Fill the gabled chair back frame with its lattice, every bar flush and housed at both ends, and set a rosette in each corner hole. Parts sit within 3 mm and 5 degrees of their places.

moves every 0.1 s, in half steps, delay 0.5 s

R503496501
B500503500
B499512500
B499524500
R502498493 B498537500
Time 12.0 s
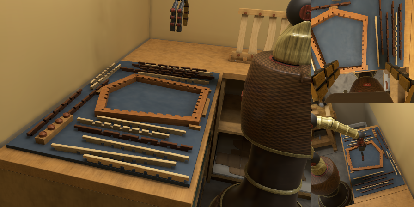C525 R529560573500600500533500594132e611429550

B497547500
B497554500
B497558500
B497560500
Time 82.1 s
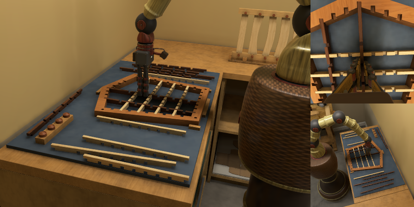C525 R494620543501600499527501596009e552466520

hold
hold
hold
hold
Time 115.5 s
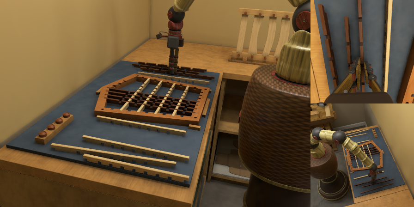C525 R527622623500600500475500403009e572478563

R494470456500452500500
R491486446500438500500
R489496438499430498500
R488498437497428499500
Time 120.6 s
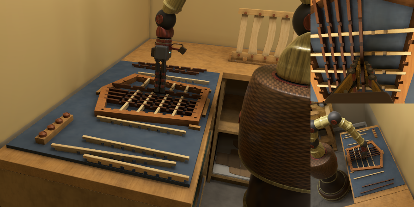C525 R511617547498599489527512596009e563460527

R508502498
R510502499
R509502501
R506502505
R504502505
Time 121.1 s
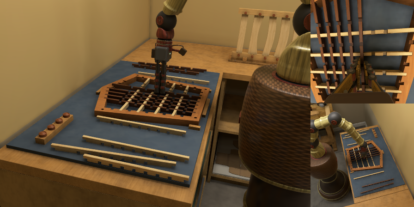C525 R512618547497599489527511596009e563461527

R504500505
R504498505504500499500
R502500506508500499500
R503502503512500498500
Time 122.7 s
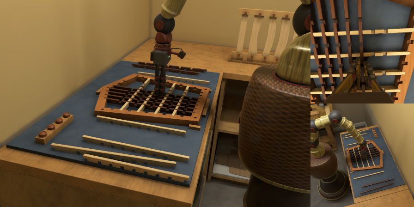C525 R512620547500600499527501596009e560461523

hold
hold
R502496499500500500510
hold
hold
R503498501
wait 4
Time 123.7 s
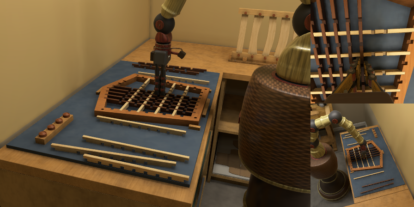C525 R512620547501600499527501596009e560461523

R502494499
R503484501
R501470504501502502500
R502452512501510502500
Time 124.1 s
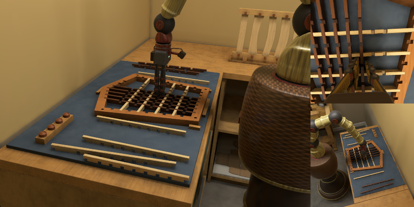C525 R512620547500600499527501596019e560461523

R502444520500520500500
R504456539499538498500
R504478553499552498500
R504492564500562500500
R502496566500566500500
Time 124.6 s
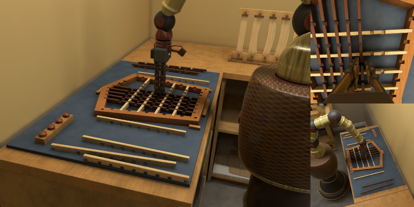C525 R512615548500600499529501596019e563458523

R504496566500568500500
R504496566500566500500
R504496566502566499500
R504498564502566499500
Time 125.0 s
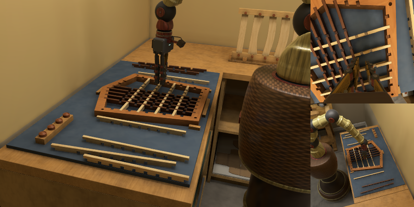C525 R512610558500600499558501581019e566456526

R504498564502566499500
R504498566500566500500
R504496566501566502500
R504496566503566501500
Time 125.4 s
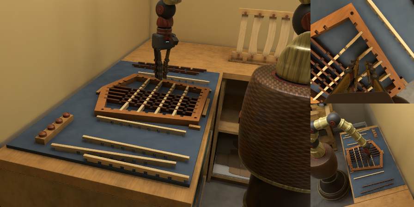C525 R513610571500600499589501546019e567458533

R504496564502566499500
R503496562502566499500
R502496565502568499500
R504496564500568500500
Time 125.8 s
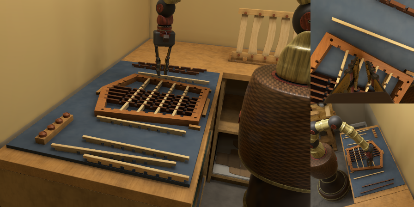C525 R513610585500600499600500501019e567461540

R504498564500566500500
R504496564502566499500
R503496562502566499500
R501496563502566499500
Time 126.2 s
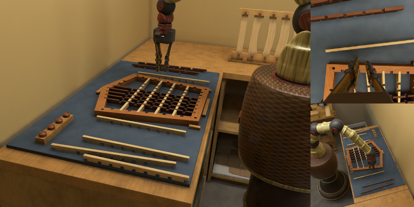C525 R514610598500600500590500456019e567465547

R502496565503566501500
R504498564502566499500
R504496564500566500500
R503498562500566500500
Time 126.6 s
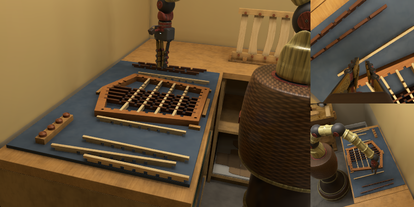C525 R514610611500600499560499420019e568470554

R502500560503564501500
R502502554503558501500
R502502539502542499500
R501500523502526499500
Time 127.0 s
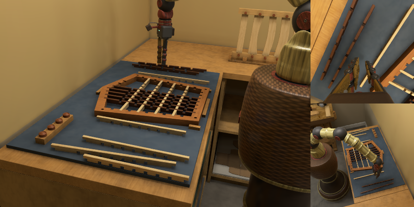C525 R514610625501600499518499402019e568476561

R502498508502512499500
hold
hold
hold
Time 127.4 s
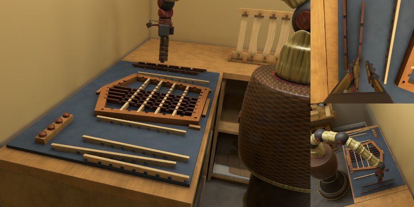C525 R515611636500600499478499402019e568482567

hold
hold
hold
R501494496
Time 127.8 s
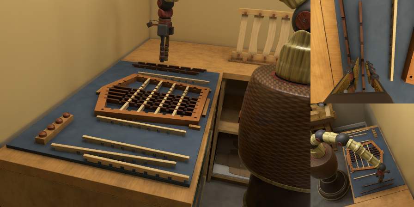C525 R515611637501600500473500404019e568483567

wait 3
R501508497
R501520497501500502500
R501528496
R501526497
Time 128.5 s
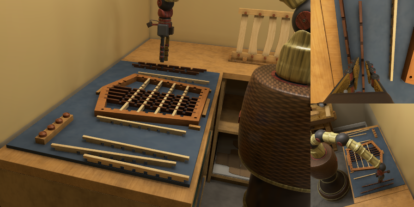C525 R515611637501600500473500404019e568483567

R501524497
R503524497
R501522497
R501520497
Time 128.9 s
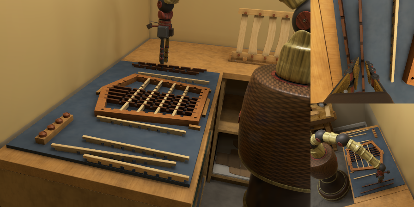C525 R515615637500600500473500404019e567485568

R501512497
hold
hold
hold
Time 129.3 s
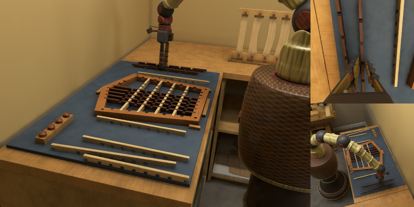C525 R515620637500600500473500404019e566488569

hold
R501496497500500500481
hold
hold
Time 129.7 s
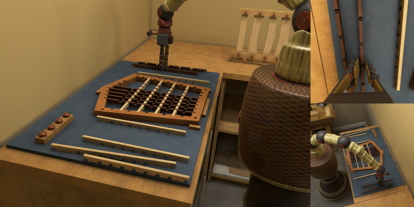C525 R515623637500600500473500404019e566490569

hold
hold
hold
hold
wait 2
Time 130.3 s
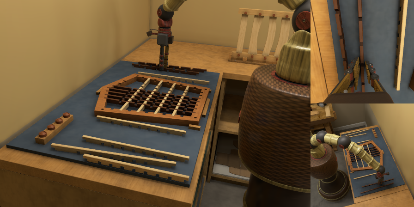C525 R515623637500600500473500404013e566490569

hold
R501488497
R501476497
R501456497500498500500
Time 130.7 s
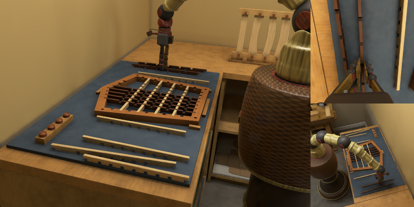C525 R515623637500600500473500404009e566490569

R502438493500496500500
R501434485500484500500
R502448472500468500500
R503472457500450500500
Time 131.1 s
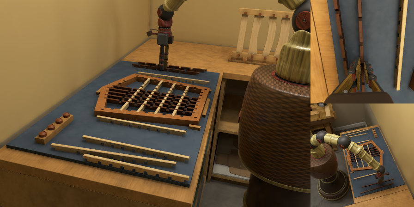C525 R515622637500600500473500404009e567488569

R502488447500438500500
R502494441499432498500
R503496438499430498500
R503496438500428500500
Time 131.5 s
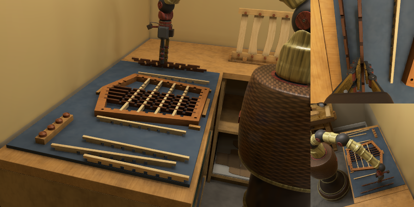C525 R515611635500600500481500402009e568480565

R503496438498428501500
R504496440498428501500
R504496440500428500500
R503498438500428500500
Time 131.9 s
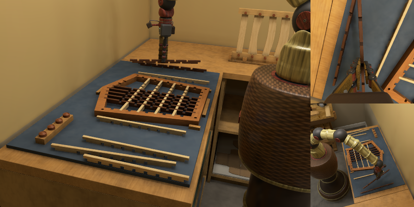C525 R515609625500600500524500403009e569474559

R502496439500430500500
R504496440499430498500
R504496440500428500500
R504496440500428500500
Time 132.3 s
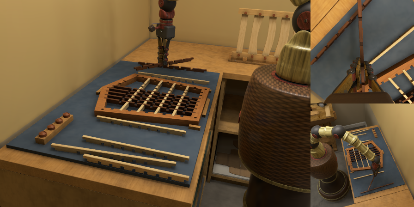C525 R515609613499600500568500426009e569469554

R502496439498428501500
R502494441499428498500
R502496441500428500500
R504496440500430500500
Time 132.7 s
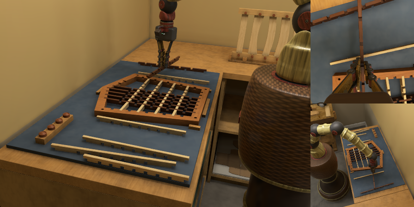C525 R516609601500600500595500468009e569465547

R505498437498430501500
R502494441500428500500
R504496440500428500500
R504498440500428500500
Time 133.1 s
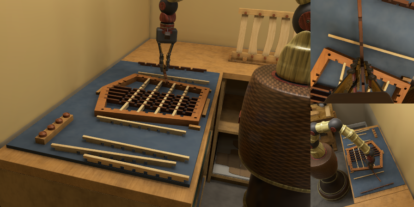C525 R516609590500600500598500518009e569461541

R504500440500430500500
R501504445499434498500
R502512453499444498500
R502520468498460501500
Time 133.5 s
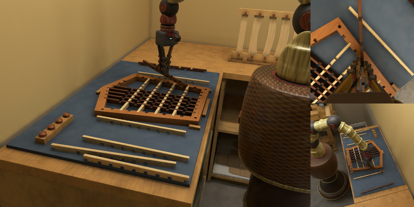C525 R516609578500600500578500563009e569458535

R503518482498478501500
R502508493
hold
R502498499501500502500
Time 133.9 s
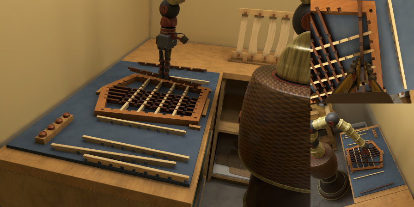C525 R516610566501600500540500592009e568457530

hold
hold
hold
hold
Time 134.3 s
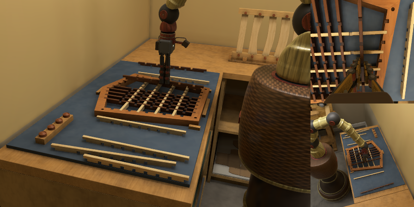C525 R516613563501600499526501596009e567458530

hold
R501496502
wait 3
R503502497489500504500
R505508496478500505500
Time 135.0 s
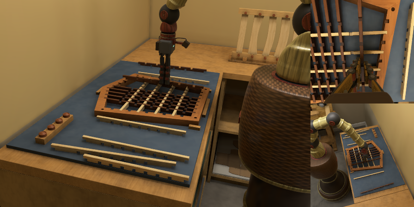C525 R516613563500600499526501596009e567458530

R504512499481502506500
R503512501
R500508500
R497502499
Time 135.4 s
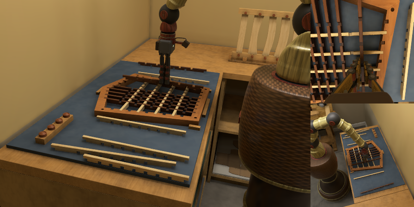C525 R516613563500600499526501596009e567458531

R497500499
R496500499
R498504501
R498506501
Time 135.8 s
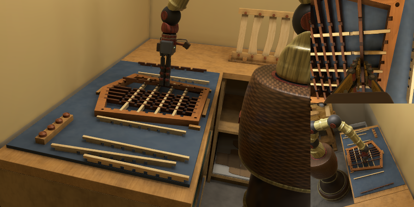C525 R517616563497599489527512596009e567461535

R500506500
R500504500
R502502499
R504502499
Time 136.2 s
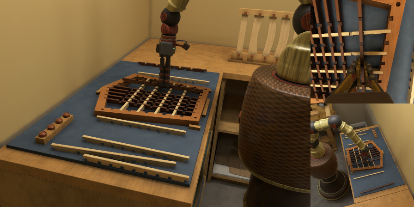C525 R516617563498599489527512596009e566462535

R506502498
R508502499
hold
R505502503
